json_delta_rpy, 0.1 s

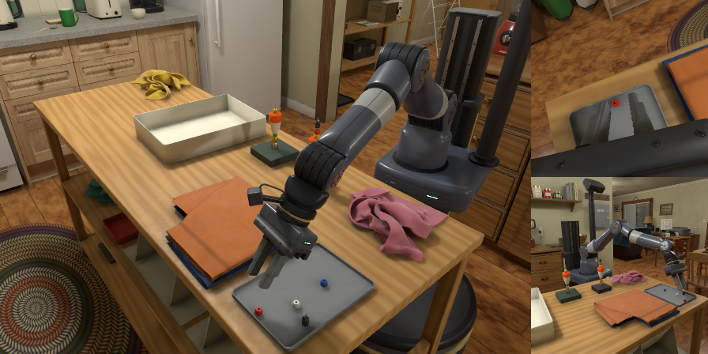R 810 -24 82, 51 -17 -85, -31 -95 1, 27. Base. Camera 1227 318 621, -67 -53 -52, -62 78 0

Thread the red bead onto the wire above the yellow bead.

{"arm": {"position": {"x": 3.0, "y": 1.7, "z": -10.4}, "rotation": {"roll": -0.2, "pitch": 0.0, "yaw": 0.5}}}
